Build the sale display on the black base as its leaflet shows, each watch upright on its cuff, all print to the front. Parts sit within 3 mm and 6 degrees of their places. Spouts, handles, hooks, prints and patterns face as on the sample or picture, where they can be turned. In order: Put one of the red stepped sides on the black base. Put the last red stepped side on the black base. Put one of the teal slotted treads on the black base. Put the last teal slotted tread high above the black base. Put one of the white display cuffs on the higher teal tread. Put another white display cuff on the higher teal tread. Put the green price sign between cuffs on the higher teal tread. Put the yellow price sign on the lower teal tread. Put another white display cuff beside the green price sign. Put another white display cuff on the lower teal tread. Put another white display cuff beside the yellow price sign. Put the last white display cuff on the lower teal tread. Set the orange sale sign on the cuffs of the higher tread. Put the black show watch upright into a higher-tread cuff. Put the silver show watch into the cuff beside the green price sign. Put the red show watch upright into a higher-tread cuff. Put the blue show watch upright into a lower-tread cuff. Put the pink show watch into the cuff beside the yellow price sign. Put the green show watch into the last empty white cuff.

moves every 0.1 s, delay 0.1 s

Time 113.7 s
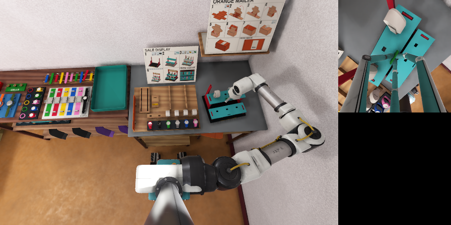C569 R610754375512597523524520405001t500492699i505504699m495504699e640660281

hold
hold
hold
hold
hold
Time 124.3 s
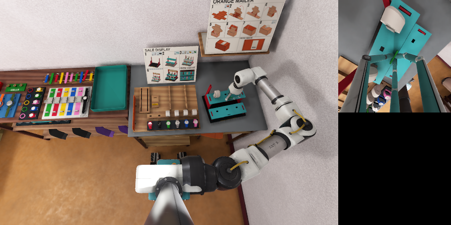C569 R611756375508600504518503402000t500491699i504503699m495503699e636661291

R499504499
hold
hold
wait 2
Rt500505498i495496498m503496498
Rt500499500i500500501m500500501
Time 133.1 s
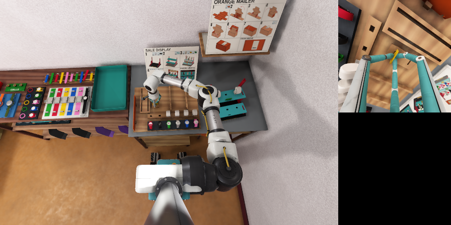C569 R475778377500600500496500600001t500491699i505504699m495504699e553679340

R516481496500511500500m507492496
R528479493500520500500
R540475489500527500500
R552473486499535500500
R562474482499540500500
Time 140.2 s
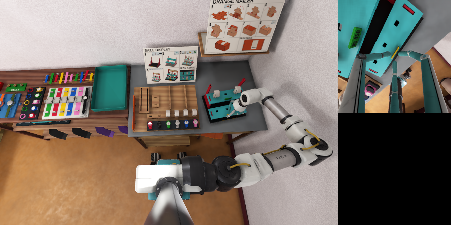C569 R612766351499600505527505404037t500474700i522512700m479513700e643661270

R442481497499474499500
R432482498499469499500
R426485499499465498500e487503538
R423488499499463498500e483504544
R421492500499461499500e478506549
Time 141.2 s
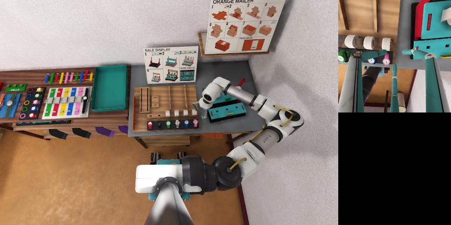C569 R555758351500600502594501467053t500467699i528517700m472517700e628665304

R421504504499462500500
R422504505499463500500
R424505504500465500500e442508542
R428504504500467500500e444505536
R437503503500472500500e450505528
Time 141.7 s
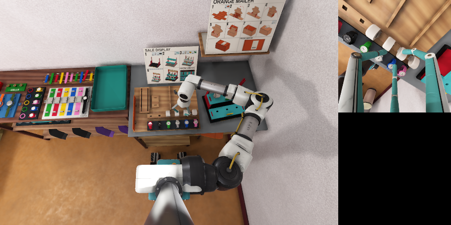C569 R522760353500600500597500523053t500467699i528517700m472517700e604669326

R448502503500478501500e457504521
R462503502500485501500
R474503501500490501500
R486505500
R493507499
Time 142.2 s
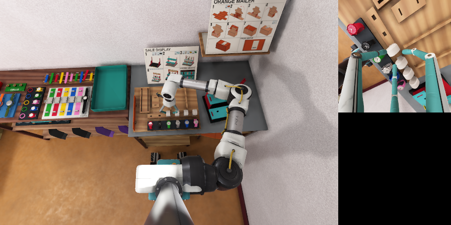C569 R501761355500600500585500553053t500467699i528517700m472517700e586671336

R498506499
hold
hold
hold
hold
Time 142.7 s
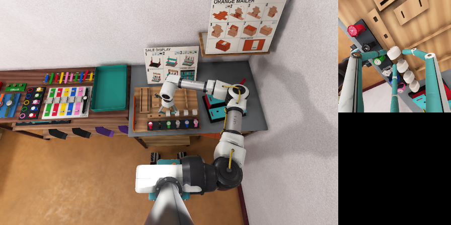C569 R500763355500600500584501554053t500467699i528517700m472517700e585672336

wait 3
R500505499
R500512499500500499500
R500522498
R499527499
R499526499
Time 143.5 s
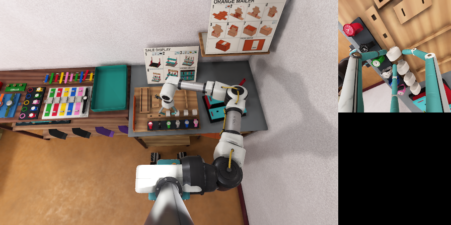C569 R501768354500600499584500554053t500467699i528517700m472517700e584674336

R499519499
R499510499
hold
hold
Rt500502500i497498500m503498500
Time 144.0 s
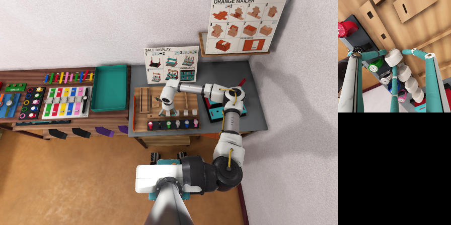C569 R500775355500600500584500554053t500467699i528517700m472517700e583678335

Rt500508500i492495500m508495500
Rt500511500i489494500m511493500
Rt500511500i490494500m510494500
Rt500501500i498499499m502499499
Rt500504498i493496497m507496497
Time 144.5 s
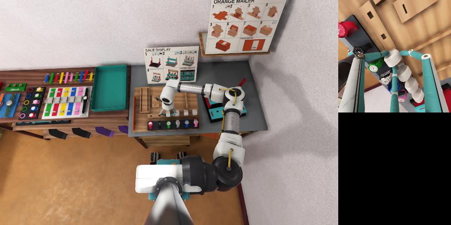C569 R500775355500600500584500554036t500475700i521512701m479513701e583678335

Rt500508497i488493495m512492495
Rt500511496i486492495m515491494
Rt500510497m515491495
hold
hold
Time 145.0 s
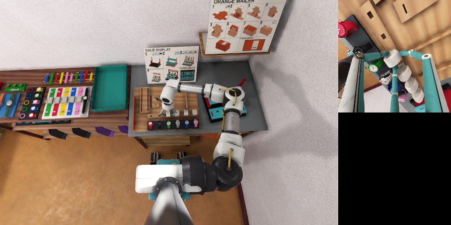C569 R500775354500600500584500554034t500476698i520511699m480512699e583678335

R499493499m514491495
R499487499
R499481499
R500478500501502500500
R504475502501507500500
R508471505500513500500
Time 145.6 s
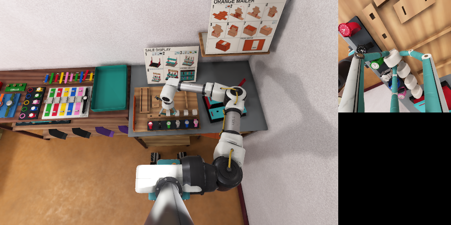C569 R501769355500600500585500553033t500476698i520511699m480512699e585674335

R516465509500523500500
R523457512500531500500
R532450515501538500500i487493496m513490495
R540447516501543500500
R547446518501546500500
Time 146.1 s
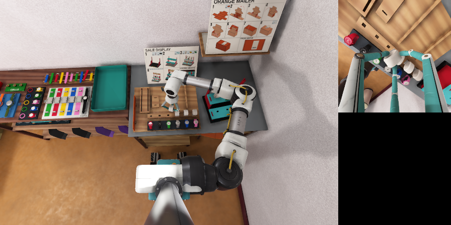C569 R510752360500600501599500515034t500476698i520511699m480512699e596666332

R551447518500547501500
R556451518500547501500
R560454518500547501500e542477471
R564459518501547500500
R568463517501547500500
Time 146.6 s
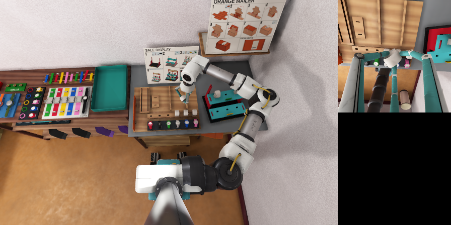C569 R534731368499600502585502447034t500476698i519511699m480511699e613656321

R571470517501546500500
R574476516500546501500
R576484516500547501500
R577491515500547501500
R575500514501547501500
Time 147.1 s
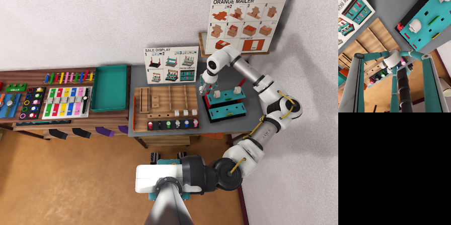C569 R565721376499600503530503405033t500476698i519511699m480511699e627654307

R573508514501546501500
R569518513501546501500
R565526512500546502500e513505480
R557535511500546502500e509507485
R548539510501543502500e506512489
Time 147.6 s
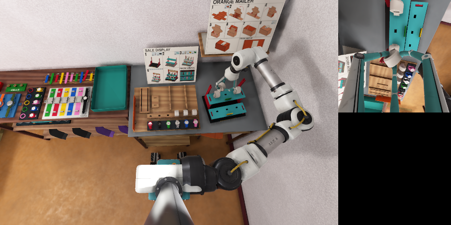C569 R593726382498600504468503405034t500476699i519511699m480511699e632655298

R535542507501535501500e502516496
R523541504501526500500e500515499
R511534502500515500500e499510500
R504524500e499508500
R499512499
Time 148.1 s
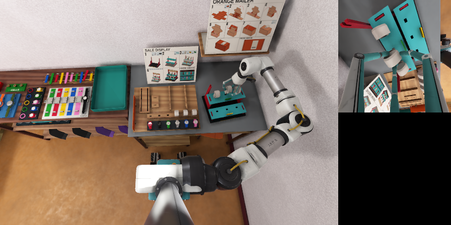C569 R608743385498600505427502432033t500476699i519511699m480511699e633660296

R499504499501500499500
Ri488492497
hold
hold
hold
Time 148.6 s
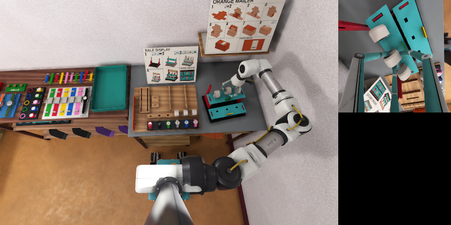C569 R608747385499600505426503433033t500476699i520511699m480511699e633661296

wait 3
R498500499500501501500
R498501498
R499503498499501501500
R499503498499500501500
R499504499
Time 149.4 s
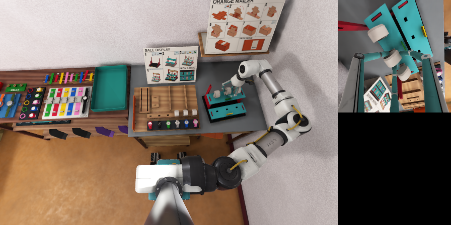C569 R608748385498600504425501433033t500476699i520511699m480511699e633661296

R499505499
R499506499
R499506499
R498504499
hold
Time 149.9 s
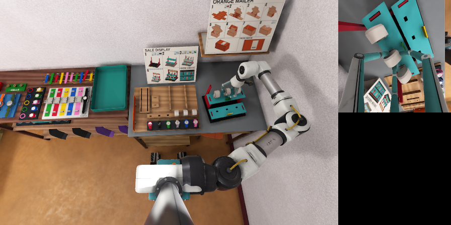C569 R608751385497600504425501433033t500476699i520511699m480511699e632662296

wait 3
Rt500505499i494496498m506495498
Rt500499500i500500501m500500501
Ri501500500m499500500
Rt500499500i501501500m499501500
Rt500498500i502501499m499501499
Rt500497500i502501500m498501500
Rt500496500i503502500m497502500
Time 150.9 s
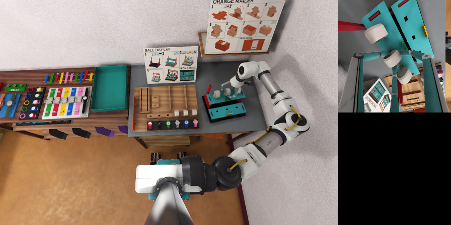C569 R608751385497600504426501433040t500472699i522512699m477513699e632663296

Rt500498500i504503500m496502500
hold
Rt500500501
hold
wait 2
R499493498
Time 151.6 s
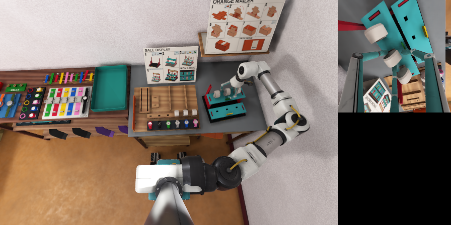C569 R608751385497600504426501433048t500470700i526515699m474515699e632663296

R499487498
R500479498
R499475498t500497500i502501500m498502500
R498477498500497500500
R496481497500493499500i502501500
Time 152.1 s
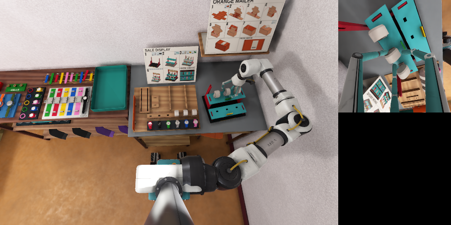C569 R608745385497600504426501433050t500468700i527516700m473516699e633661296

R491482496500485499500
R485479495500477499500
R479475493500469498500
R474472492500463498500
R469472491501460498500
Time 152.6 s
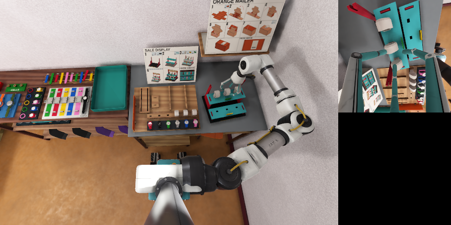C569 R602735383498600504454502411053t500467700i528516700m472517699e633658296

R465473489500458498500
R462476488500458498500
R459477488500458498500e495491509
R455481487500458499500
R452485485500459499500
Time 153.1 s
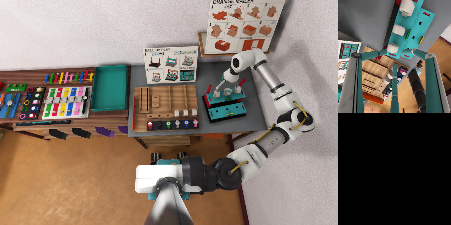C569 R588726379499600503509504400053t500467700i528516700m472517699e632655298

R448491483499459499500
R444496483500459499500
R440503482500458499500
R438511481500458499500
R437519480499458499500
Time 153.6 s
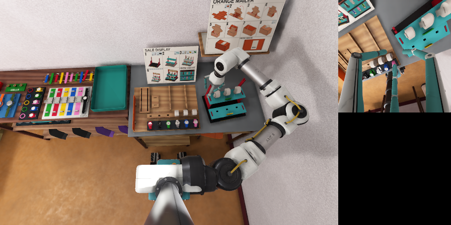C569 R565724372499600503566503425053t500467700i528516700m472517699e627654305

R437526479499459499500e476509527
R438533479499459499500
R441537480500459499500
R445540481500458500500
R448542481500459500500
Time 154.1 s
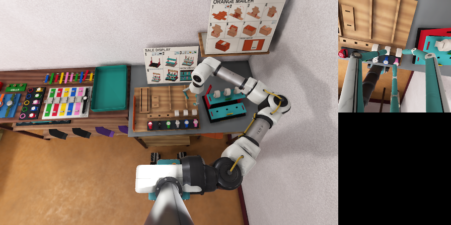C569 R537739363500600501599500484053t500467700i528516700m472517699e614660319

R453543483500459500500
R457542484500460500500
R464538486500463500500
R471533489500468500500
R480525492500476500500
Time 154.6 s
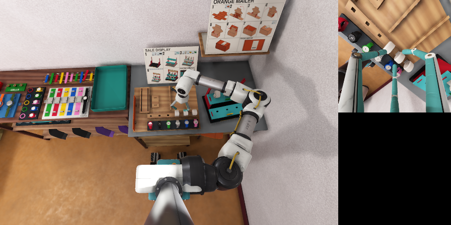C569 R520757357500600500592500540053t500467700i528516700m472517699e602669327

R486518494500484500500
R493514496500491500500
R496511498
hold
R499502499
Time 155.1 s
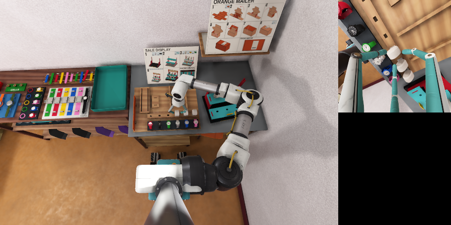C569 R517763356500600500584500554053t500467700i528516700m472517699e599672329

hold
hold
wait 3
R499505499
R500512498e500504499
R500522498e499508499
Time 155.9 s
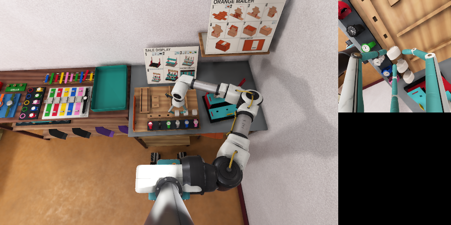C569 R517766356500600500584500553053t500467700i528516700m472517699e599673329

R500527498
R499525499
R499519499
R499510499
R499504499
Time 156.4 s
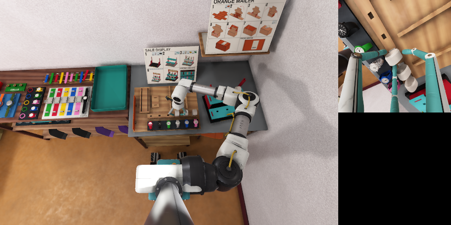C569 R517775355500600500584500554053t500467700i528516700m472517699e598677328

hold
Rt500503500i498499500m502498500
Rt500509500i493496500m507496500
Rt500512500i490494500m510494500
Rt500512500i490494500m510494500
Rt500502499i497498499m502499499
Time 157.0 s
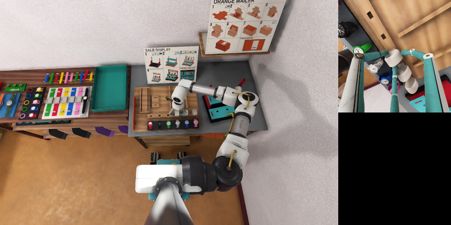C569 R517775355500600500584500554037t500476700i522513700m478513700e598677328

Rt500505497i492495497m507496497
Rt500509496i488493495m512493495
hold
hold
R499494499t500509498m511492497
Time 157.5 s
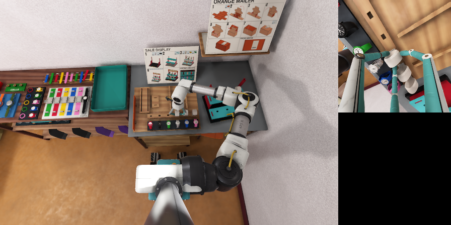C569 R517775355500600500584500554035t500477699i521512699m479513699e598677328

R499488499i488493497
R499481499i488493496m512492496
R499478498500502500500
R500475497500506500500
R503472496499513500500
